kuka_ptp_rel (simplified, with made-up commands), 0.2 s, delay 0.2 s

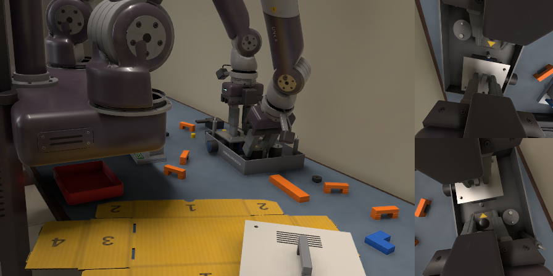R joints -5 20 54 84 62 32 -137, 418 -54 37, 5 48 -88, 100 -10 0, 36. L joints -23 29 31 90 0 29 -72, 426 32 57, 1 -1 -100, -100 9 -1, 26. Torso joints 579. Base. Camera -152 -794 360, 48 82 -31, 87 -49 6

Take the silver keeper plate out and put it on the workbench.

R: GRIP(26.1)
L: PTP_REL {A1 0.05, A2 0.13, A3 -0.10, A4 -0.15, A5 0.23, A6 0.30, A7 -0.25}
L: GRIP(2.9)
